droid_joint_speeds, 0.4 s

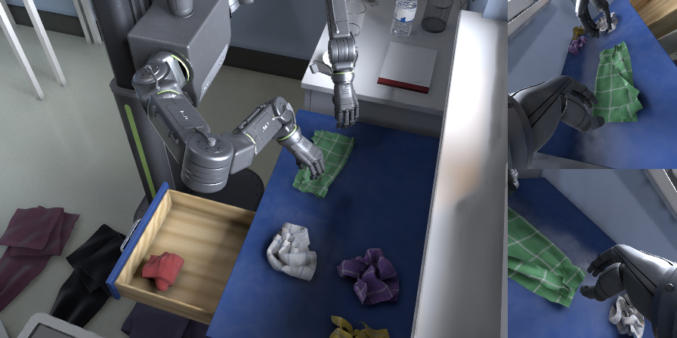R joints 104 48 -119 135 44 -75 103, 442 -151 195, 0 0 -100, 99 -11 0, 26, tips 13 20 104, 18 58 105, 4 59 106, -10 59 102, -23 62 91. L joints 104 41 -122 111 87 -28 7, 477 65 178, 0 0 -100, -44 90 0, 25, tips 13 -21 104, 18 -58 106, 3 -58 106, -11 -58 103, -23 -60 92. Torso joints 565. Base. Camera 606 -992 1217, -23 60 -77, 95 32 -3

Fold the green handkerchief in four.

[0.14, -0.35, -0.22, -0.05, 0.12, -0.13, 0.62, 0.68, 0.000, 0.000, 0.000, 0.000, 0.000, 0.000, 0.000, 0.000, 0.000, 0.000, 0.000, 0.000, 0.000, 0.000, 0.000, -0.30, -0.04, 0.28, -0.27, 0.64, -0.26, -1.15, 0.69, 0.000, 0.000, 0.000, 0.000, 0.000, 0.000, 0.000, 0.000, 0.000, 0.000, 0.000, 0.000, 0.000, 0.000, 0.000, 0.000, 0.000, 0.000, 0.000]
